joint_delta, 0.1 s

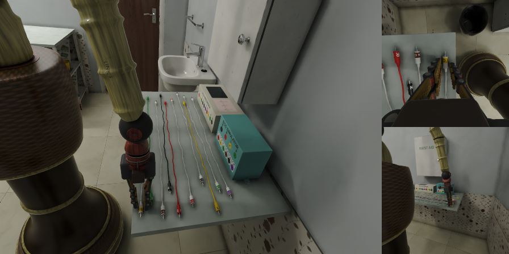R joints 54 27 68 70 -32 13 86, 299 -420 28, -5 -13 -99, -94 33 0, 19. Torso joints 381. Base. Camera 207 -769 604, 46 66 -60, 86 -50 11

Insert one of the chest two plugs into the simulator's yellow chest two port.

R500505509488492496508500 B500500500
